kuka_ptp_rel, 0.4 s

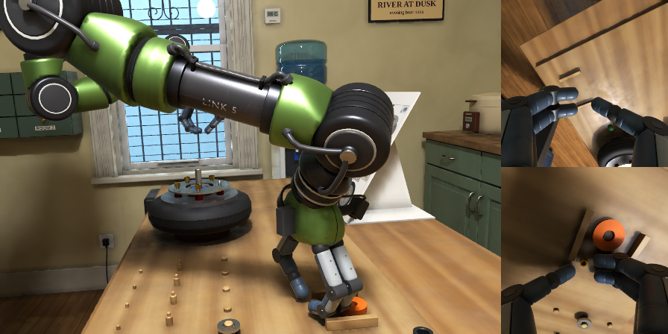R joints 17 36 37 28 -102 44, 591 -326 17, 0 1 -100, 46 -89 -1, 22, tips 0 -20 130, 12 19 131, -12 19 130. L joints 30 -3 118 34 -91 129, 444 360 169, 0 0 -100, 87 -49 0, 16, tips 0 17 129, 12 -16 131, -12 -15 131. Torso joints 777. Base. Camera 486 -800 284, 7 98 -18, 100 -8 -4

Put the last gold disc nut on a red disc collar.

R: GRIP(6.9)
R: SET_thumb({thumb_x 0.0, thumb_y 8.5, thumb_z 0.1})
R: SET_index({index_x 0.0, index_y -7.8, index_z 0.1})
R: SET_middle({middle_x 0.0, middle_y -7.9, middle_z 0.0})
L: GRIP(16.1)
